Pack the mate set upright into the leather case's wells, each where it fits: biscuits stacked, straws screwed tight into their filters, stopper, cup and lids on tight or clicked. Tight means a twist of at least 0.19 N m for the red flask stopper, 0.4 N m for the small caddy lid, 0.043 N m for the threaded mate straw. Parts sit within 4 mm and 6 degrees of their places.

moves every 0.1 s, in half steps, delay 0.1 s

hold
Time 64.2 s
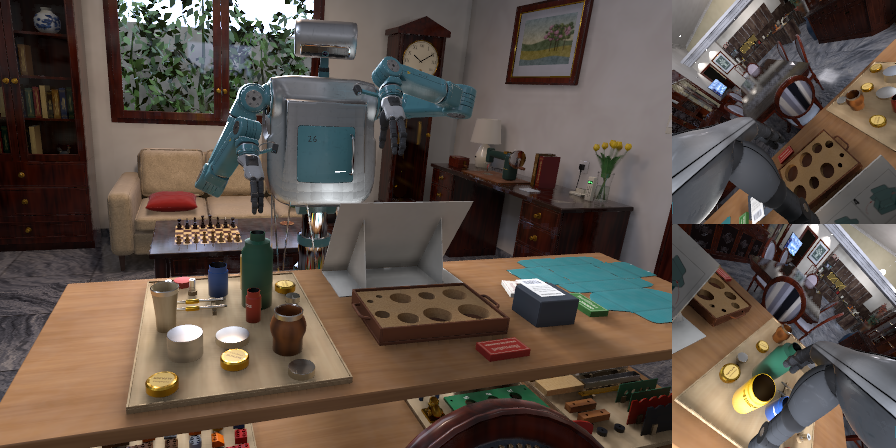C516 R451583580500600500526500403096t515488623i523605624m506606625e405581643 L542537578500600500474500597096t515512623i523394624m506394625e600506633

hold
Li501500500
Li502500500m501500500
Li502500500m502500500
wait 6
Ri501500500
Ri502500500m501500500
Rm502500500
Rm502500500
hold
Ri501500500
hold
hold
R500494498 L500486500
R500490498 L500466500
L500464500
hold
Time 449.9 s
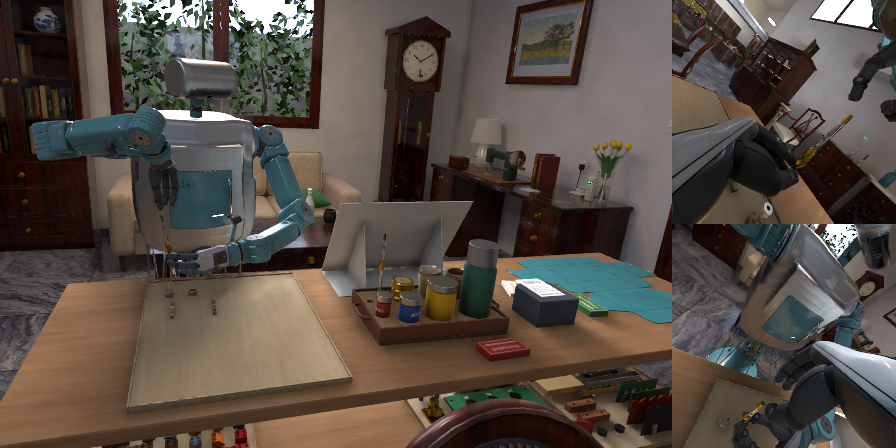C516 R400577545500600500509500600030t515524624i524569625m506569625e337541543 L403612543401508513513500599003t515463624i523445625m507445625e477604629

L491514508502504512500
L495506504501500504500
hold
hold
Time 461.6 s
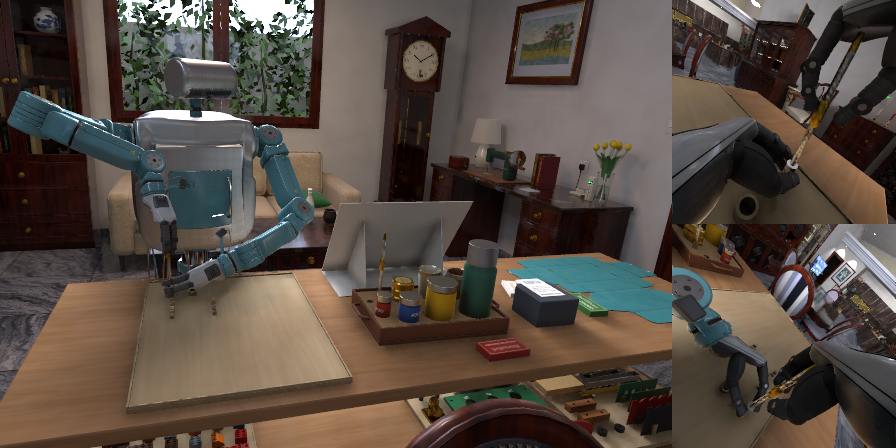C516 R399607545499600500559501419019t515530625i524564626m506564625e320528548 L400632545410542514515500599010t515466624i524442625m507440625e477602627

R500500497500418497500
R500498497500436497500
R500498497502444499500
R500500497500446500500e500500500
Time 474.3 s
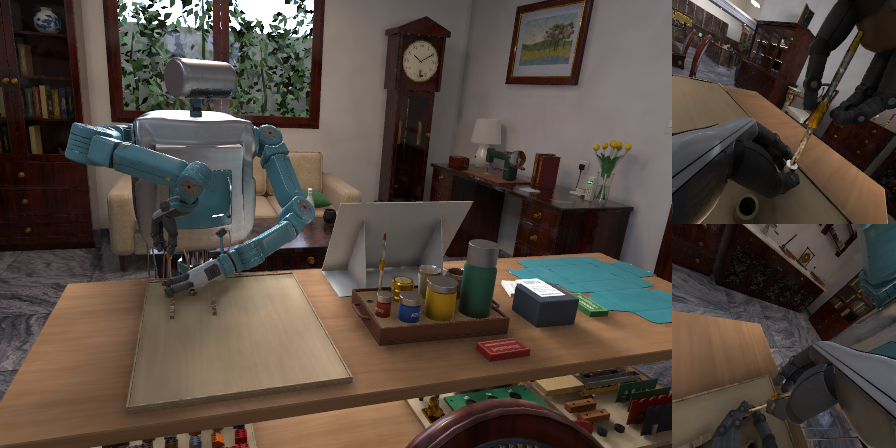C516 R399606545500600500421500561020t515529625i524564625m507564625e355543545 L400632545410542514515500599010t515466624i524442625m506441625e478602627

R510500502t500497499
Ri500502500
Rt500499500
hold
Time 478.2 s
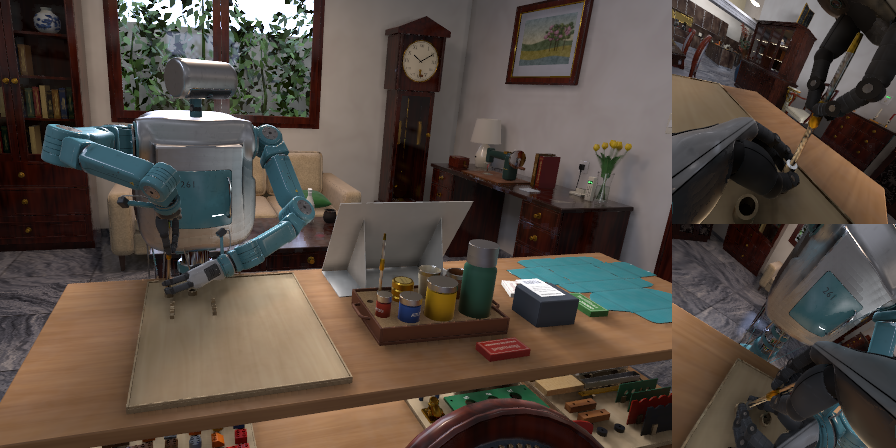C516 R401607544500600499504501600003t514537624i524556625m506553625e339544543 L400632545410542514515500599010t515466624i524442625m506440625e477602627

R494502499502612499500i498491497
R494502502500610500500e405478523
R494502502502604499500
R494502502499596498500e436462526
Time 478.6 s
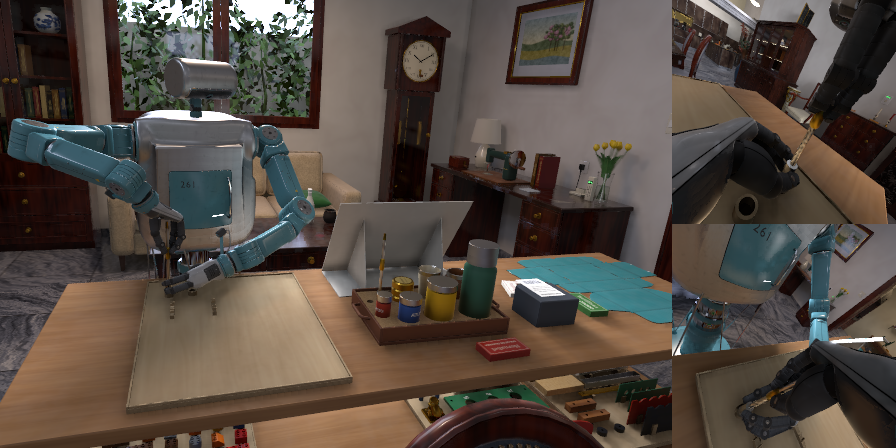C516 R400607544499600499574501567003t514537624i524556626m506553625e319541546 L400632545410542514515500599010t515466624i524442625m506440625e478602626

R497502503499584498500
R500502503499570498500
R498502501500562500500
R497502503500558500500e500466510
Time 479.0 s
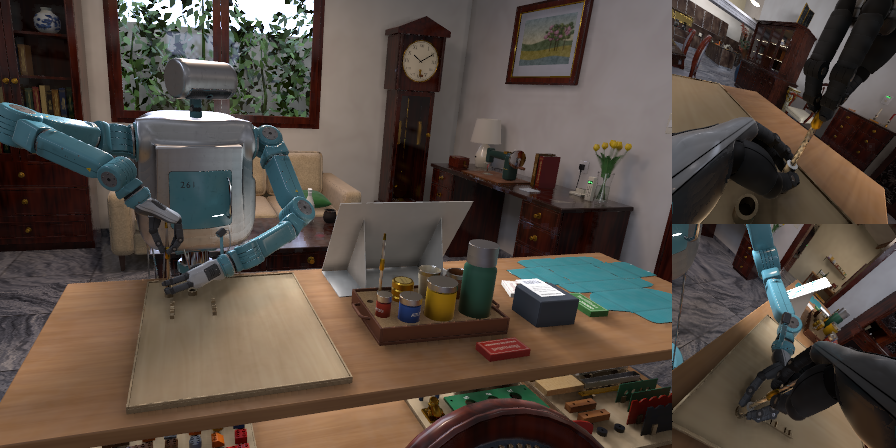C516 R399607544499600499599501511003t514537624i524556626m506553625e310533550 L400632545410542514515500599010t515466624i524442625m506440625e478602626

R498502504500560500500e490502503
R500502503502564499500e486538496
R500502500500568500500e491554489 Le498500501
R499502498500578500500
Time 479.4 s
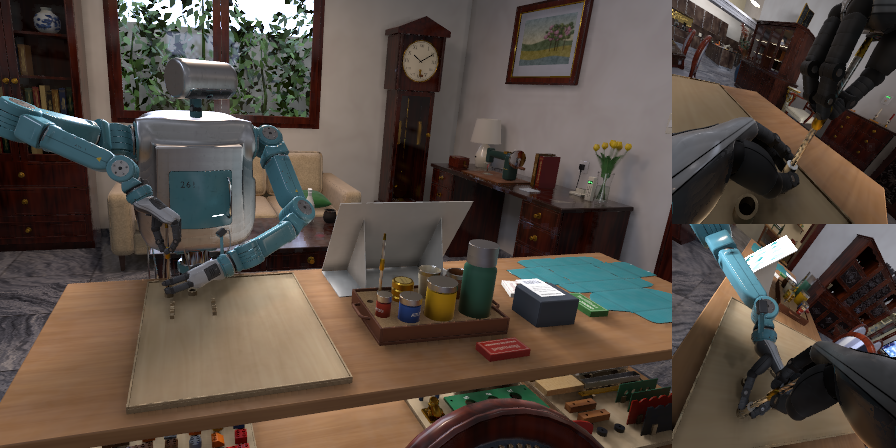C516 R399607545499600500595501469003t514537624i525556626m506553625e308532551 L400632545410542514515500599010t515466624i524442625m506440625e478602626

R499502498500594500500t504512496i497490496
R502502499500606500500
R502502499498612501500
R501502502498612501500e619498475
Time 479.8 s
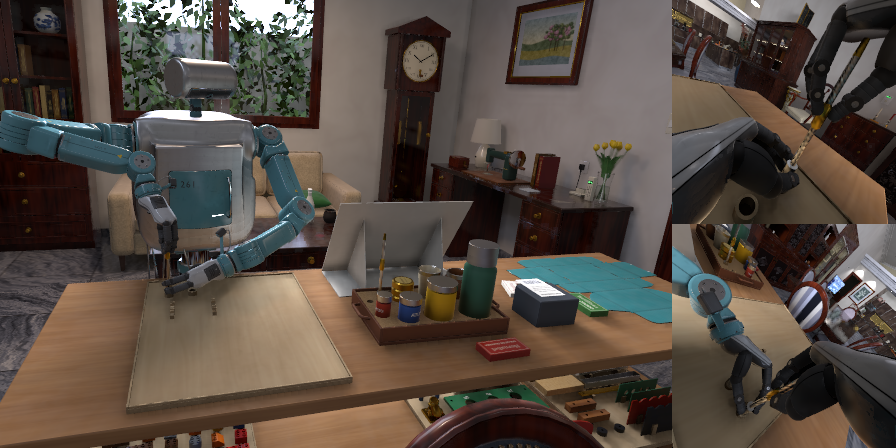C516 R399607545500600501558501419003t514537624i524556626m506553625e316538547 L400632545410542514515500599010t515466624i524442625m506440625e477602627

R500502503500612503500e618494484
R498502501500612503500e610498493
R498502501500612503500e607480505
R500502503500604503500e593468512
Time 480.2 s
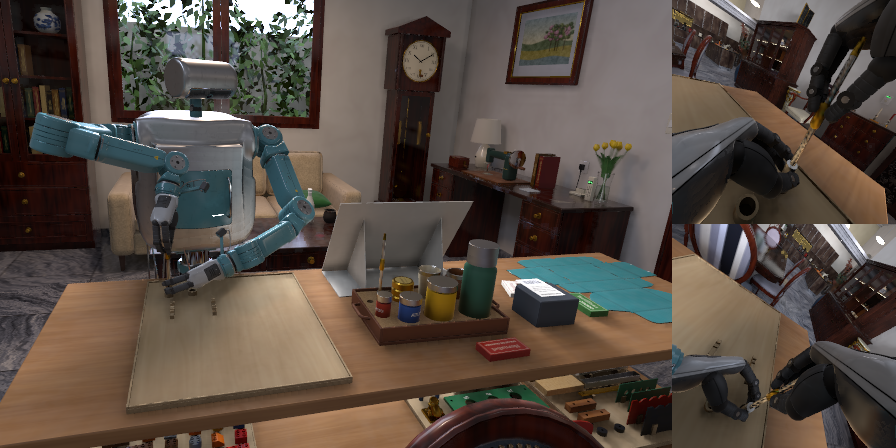C516 R399607545501600501482501402003t515537624i524556626m506553625e338538544 L400632545410542514515500599010t515466624i524442625m506440625e477602627

R501502502500590503500e575468516 Lt499485495i499506498m500506498
R501502502500562503500t502506498i499495498m500499499
R500500500501530502500t500501500i500501500m500501500
Rt500499500e507498502
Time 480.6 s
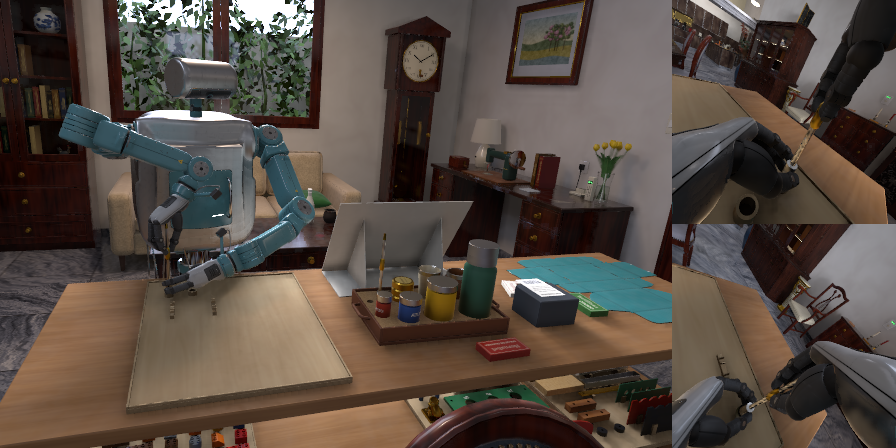C516 R400607545500600500428500431003t515536624i524557626m506553625e353533546 L400632545410542514515500599010t514466624i524442625m506440625e477602627

Rt500499500i500501500m500502500
Rt500498500i500502500m500502500
Rt500498500i500503500m500503500
Rt500494500i499506500m500508501
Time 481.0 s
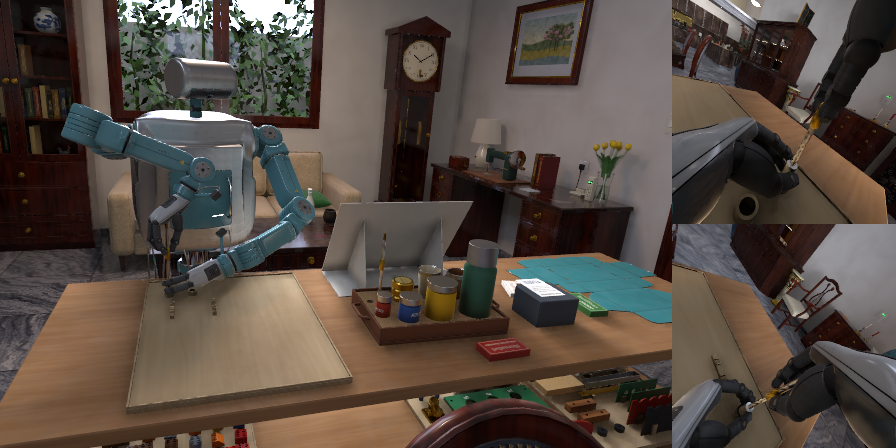C516 R399607545500600500425500434008t514534624i524559626m506555625e354532546 L401632545410542514515500599010t514466624i524442625m506440625e478602626

Rt501495500
Rt501498500i500502499m500506500
hold
hold
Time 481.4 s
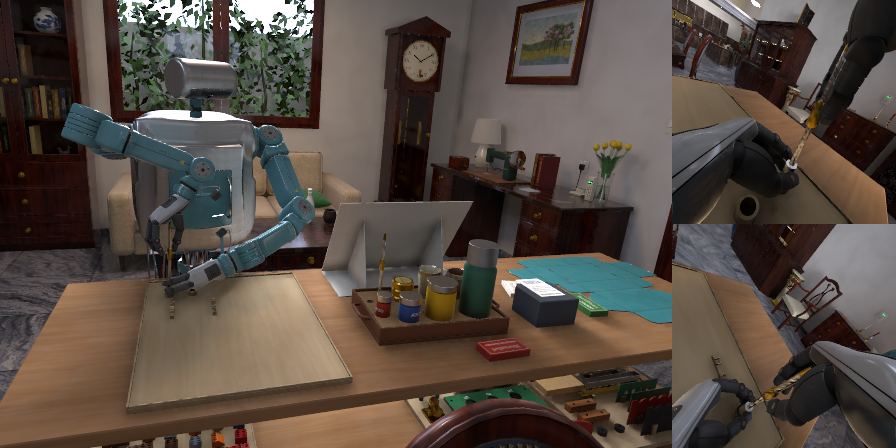C516 R399607545500600500425500433019t515529624i523564626m506563625e354532546 L401632545410542514515500599010t514466624i524442625m506440625e478602627

hold
R500500497500484500500
R499500498500458500500
R499500498500428500500
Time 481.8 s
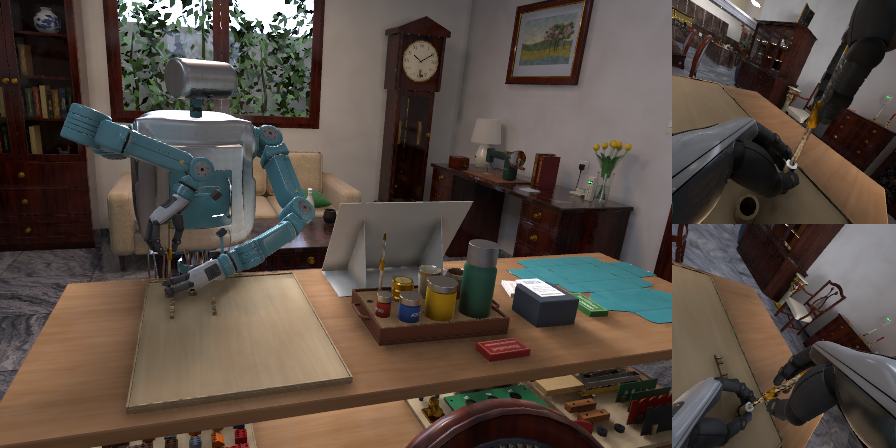C516 R400607545500600501431500428019t515530624i524563625m506564625e354532546 L401632545410542514515500599010t514466624i524442625m506440625e478602627

R500500500499406498500e442476498
R500500500500394500500
R498498501500390500500
R498500501502390499500e391494506
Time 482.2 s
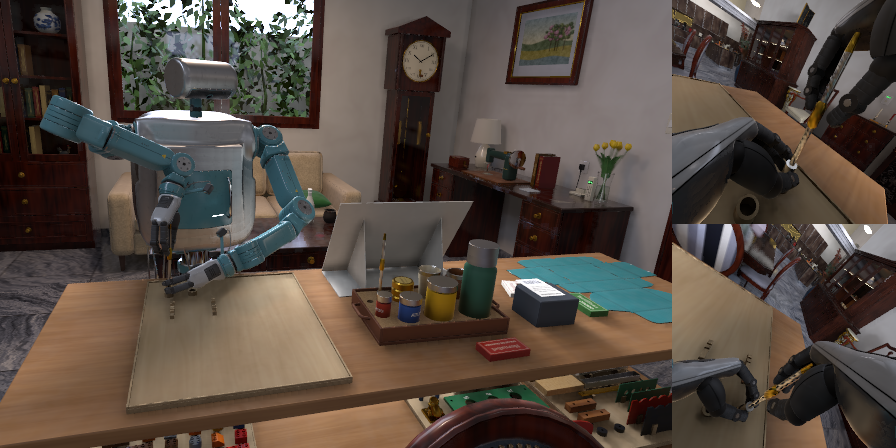C516 R400607545499600500492500400019t515530624i524564625m506564625e343528546 L401632545410542514515500599010t514466624i524442625m506440625e478602627

R498500501502390499500
R500500500502390499500e386518518
R499500498502392499500 Lt501485495i498507498
R497500497502402499500
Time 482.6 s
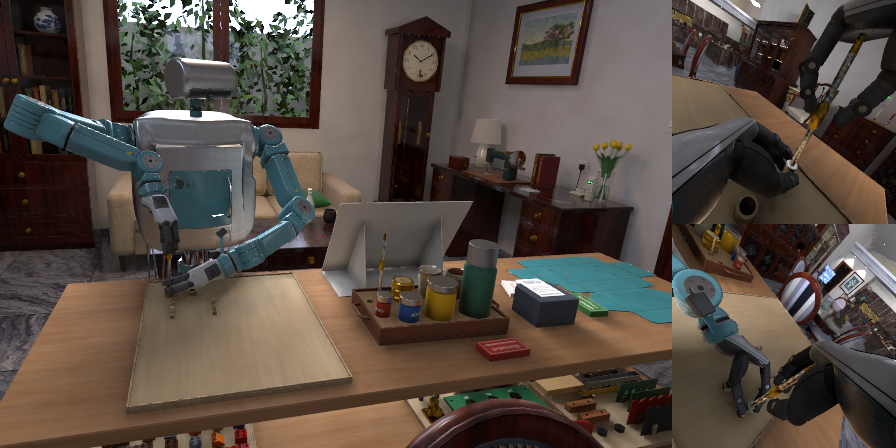C516 R399607545499600500565501424019t515530624i524564625m506564625e320529548 L401632545410542514515500599010t514466624i524442625m506440625e477602627

R500500497500420497500
R502500499500434497500
R500500497500438500500
R500500497500440500500e503498500
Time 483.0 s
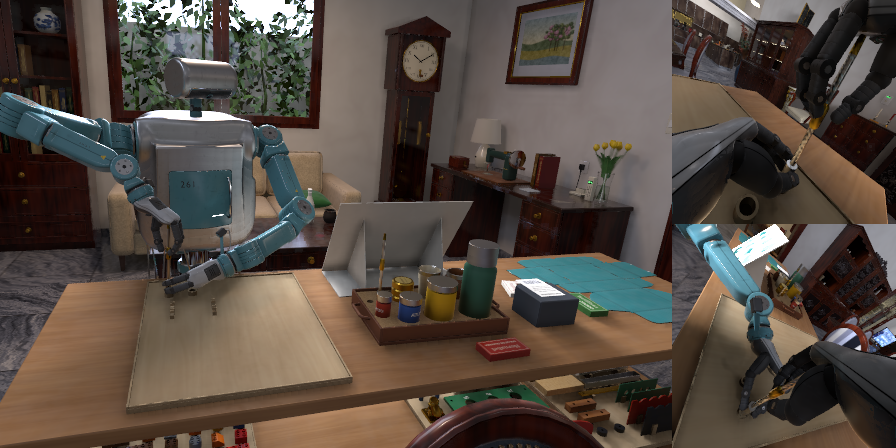C516 R399607545499600500596501471019t515530624i524564625m506564625e310529551 L401632545410542514515500599010t515466624i523442625m506440625e478602627

R502500496500444500500e492530493
R500500497500444500500e486558489
R499500498500442500500e493566488
R498500501500428500500e507576484
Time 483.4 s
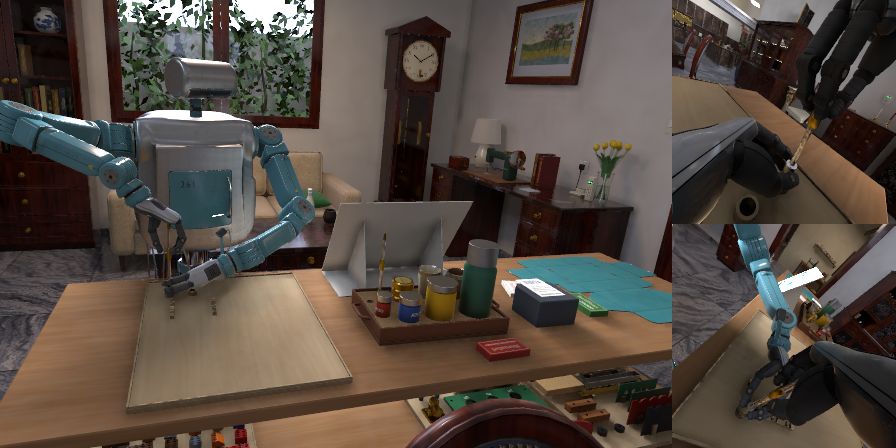C516 R399607545499600500599501511019t515530624i524564625m506564625e309533550 L401632545410542514515500599010t515466624i523442625m506440625e478602627

R500500500500410500500
R500500500502396499500
R503500500502390499500e582520474
R503502500500388500500
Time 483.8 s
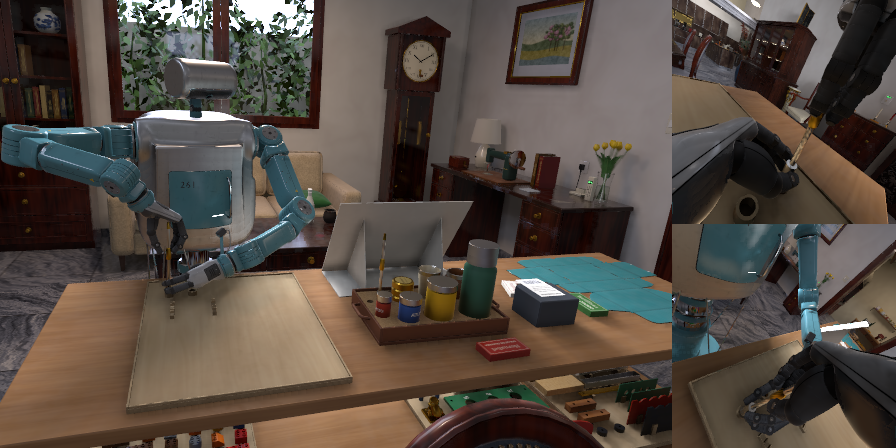C516 R399607545500600500572500569019t515530624i524564625m506564625e315546546 L401632545410542514515500599010t515466624i523442625m506440625e478602627

R502500499498388501500
R500502500498388501500e601502491
R500502500498388501500e598492497
R502500499498388501500e593484504
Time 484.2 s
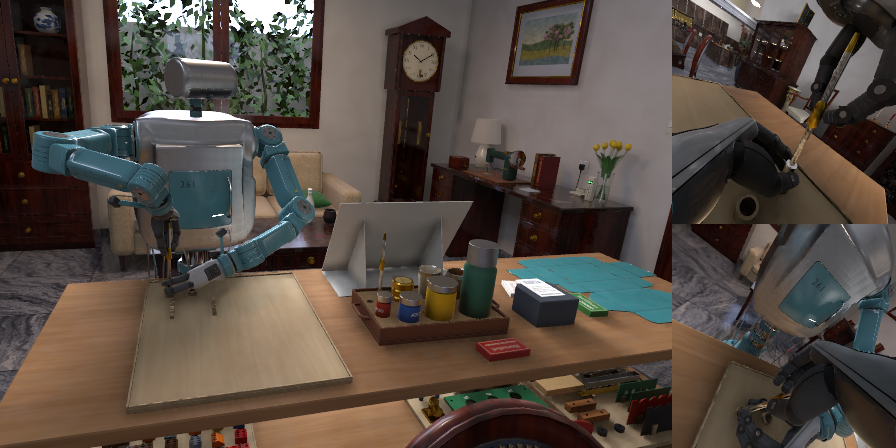C516 R399607545501600501501499600019t515530624i524564625m506564625e335548543 L401632545410542514515500599010t515466624i523442625m506440625e477602627

R502500499498388501500
R500500497496400501500e564486510
R499500498496416501500e549476509
R499500498496444501500e532472508
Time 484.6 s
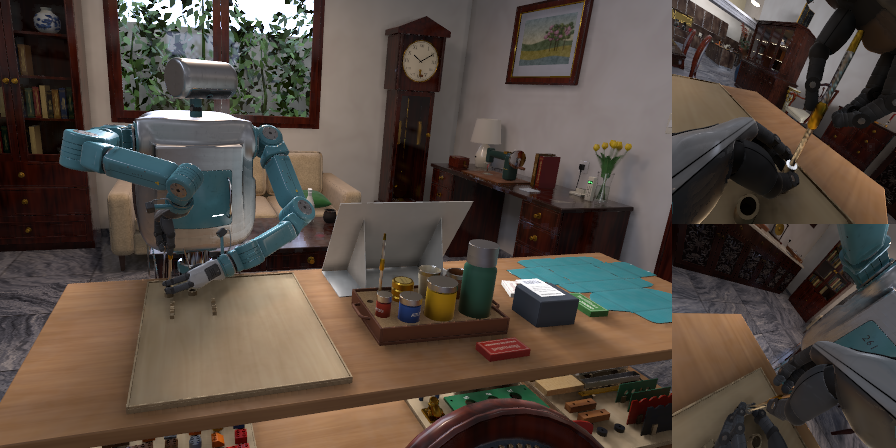C516 R400607545501600501428500570019t516530624i524564625m506564625e354545544 L401632545410542514515500599010t515466624i523443625m506440625e477602627

hold
R500500497498494501500t499500500
R499500498
hold
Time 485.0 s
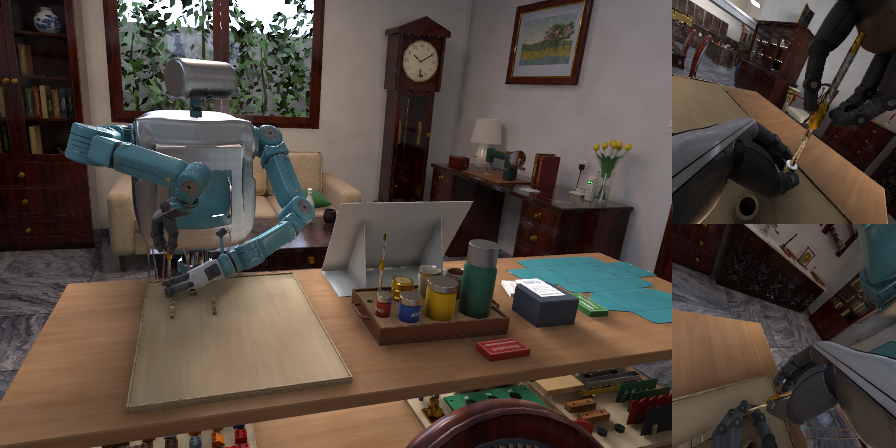C516 R400607545500600500421500561019t515530624i524564625m506564625e355543545 L401632545410542514515500599010t515466624i523443625m506440625e478602627

hold
hold
Lt501481493i499508496m500508497
Lt501480493i499509496m500509497
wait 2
R506500501
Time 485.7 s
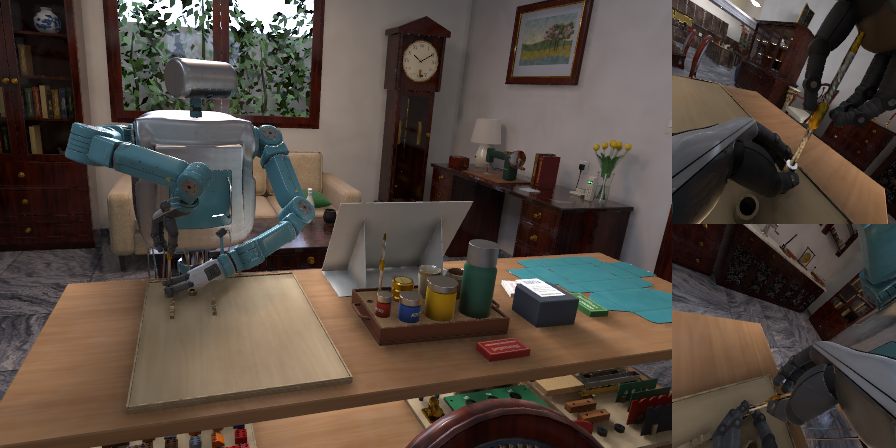C516 R400607545500600500421500561020t515529624i524564625m506564625e355543545 L401632545410542514515500599009t515466624i524443625m507440625e478602627

R513500503t500501500i500499501m500498501
Ri500496501m500496501
Ri500495500m500495500
Ri500493500m500494500
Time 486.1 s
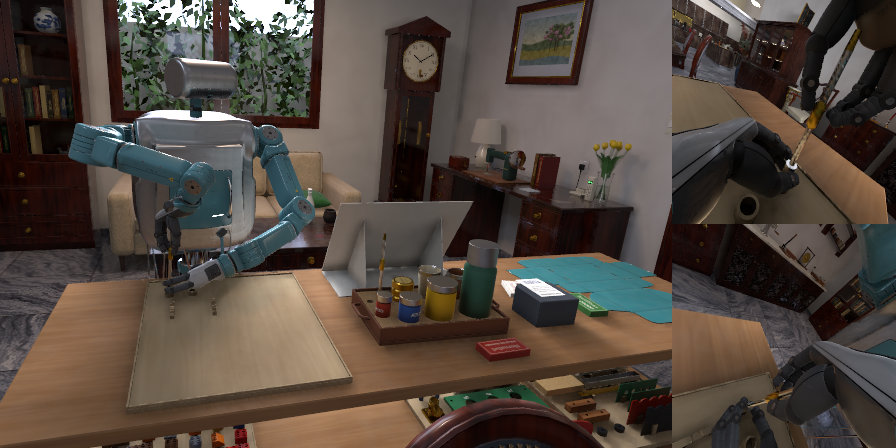C516 R401607545500600500421500561017t515530625i524562626m506561626e357543545 L401632545410542514515500599009t515465624i524443625m507440625e478602627

Ri500493500m500494500
Ri500494500m500494500
Ri500494500m500494500
Rt501505499i499497499m500498499
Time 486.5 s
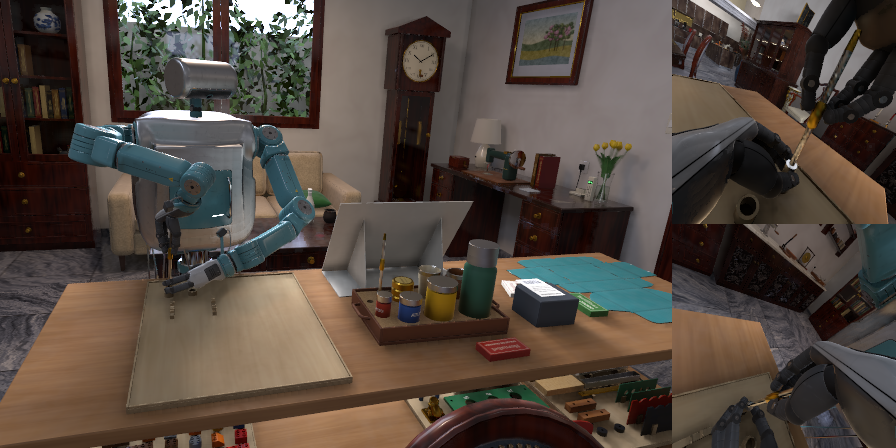C516 R401607545500600500421500561009t515530625i524554626m506554626e357543545 L401632545410542514515500599009t515465624i524443625m507440625e478602627

Rt501510498i498495498m500497498
Rt501515496i498494497m500496497
R502500499t501515496m500495497
Ri498492497m499493497
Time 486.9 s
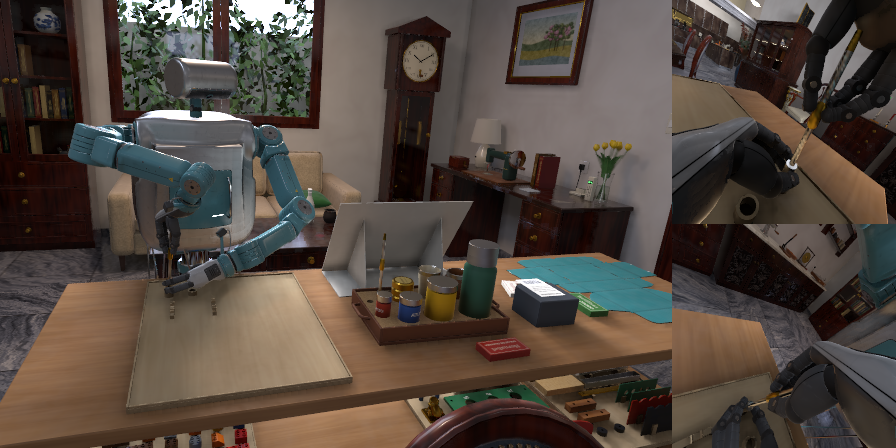C516 R401607545500600500421500561005t515533624i524552626m507553625e357543545 L401632545410542514515500599009t515465624i524443625m507440625e478602627

hold
hold
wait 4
R500500500500504500500
R497500500500528500500
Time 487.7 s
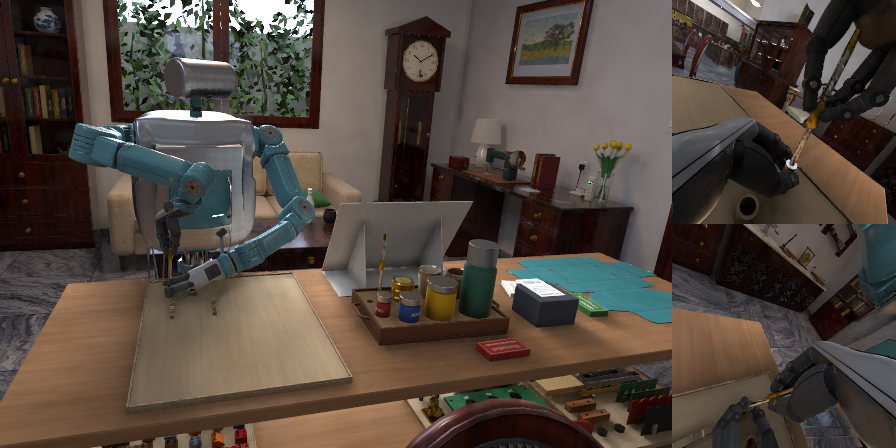C516 R401607545500600500421500561004t515533624i524552626m506552625e357543545 L401632545410542514515500599009t515465624i524443625m507440625e478602627

R497500500500558500500e472502494
R496500498500584500500 Lt502480492m499509496
R496502498500598500500e436500490
R496502498500606500500
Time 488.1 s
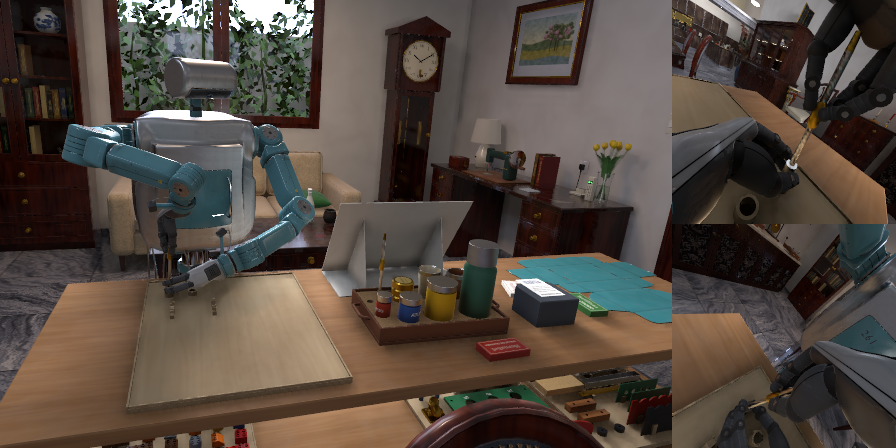C516 R401607545500600499448500585004t514533624i524552626m506552625e352544544 L401632545410542514515500599009t515465624i524443625m507440625e477602627

R496500498500608500500
R497500500502610499500e400496501
R494500499500610497500
R494500499499608498500e399486515
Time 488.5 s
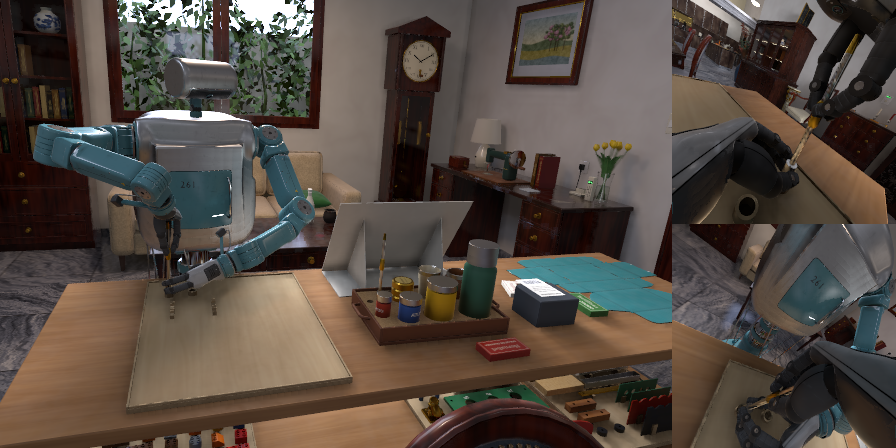C516 R400607545499600500522501598004t514533624i524552626m506552625e335544543 L400632545410542514515500599009t515465624i524442625m506440625e477602626

R494502499500608500500
R497502500502606499500e418472526
R496500501500602497500
R496500501499586498500
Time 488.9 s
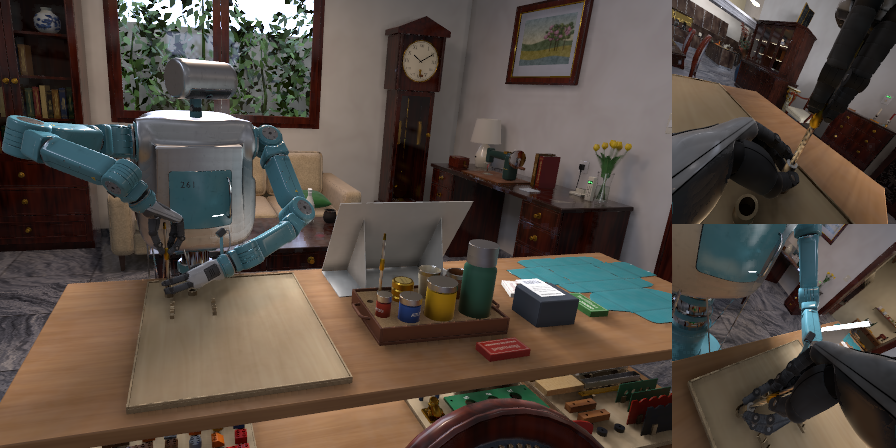C516 R400607544499600500584501555004t514533624i524552626m506552625e316540547 L400632545410542514515500599009t515465624i524442625m506440625e478602626

R498500501500568500500e484448518
R500502503500556500500
R500502503500554500500e504452512
R498502504500554500500e498480507
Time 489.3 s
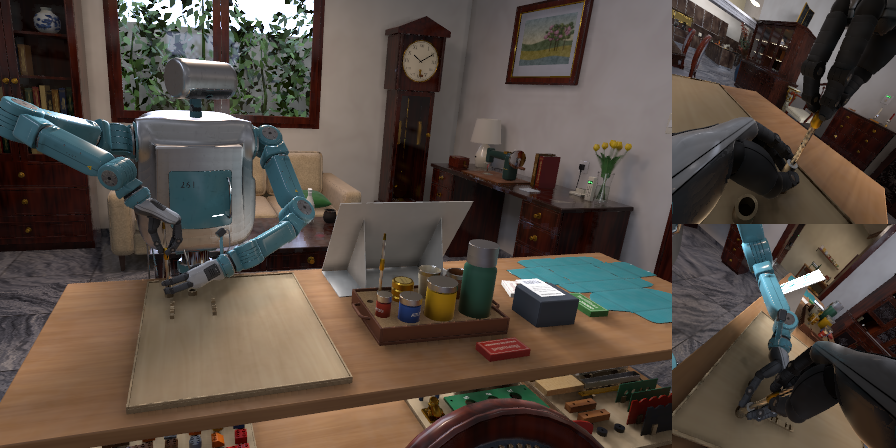C516 R399607544499600500600501504004t514533624i524552626m506552625e311529551 L400632545410542514515500599009t515465624i524442625m506440625e477602626

R497502503500554500500e487518500
R498502501500556500500e482544494
R498502501498562501500e493554488
R500502500498580501500
